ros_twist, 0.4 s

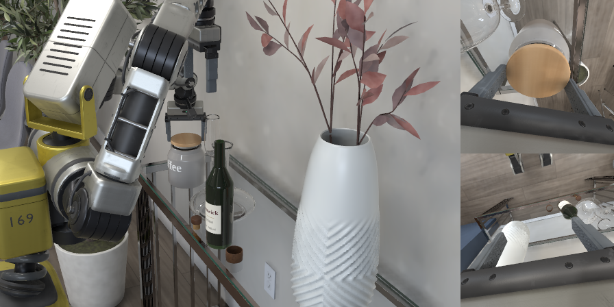R 341 3 1238, 0 0 -100, 0 100 0, 110. L 531 549 876, 7 16 -98, -92 39 0, 98. Camera -185 -1203 1627, 41 82 -39, 90 -44 1

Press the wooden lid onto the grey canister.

right_twist: {linear: {x: 0.000, y: 0.000, z: 0.000}, angular: {x: 0.00, y: 0.00, z: 0.00}}
right_gripper: {position: 0.110}
left_twist: {linear: {x: -0.001, y: 0.002, z: -0.039}, angular: {x: 0.00, y: 0.01, z: 0.01}}
left_gripper: {position: 0.088}
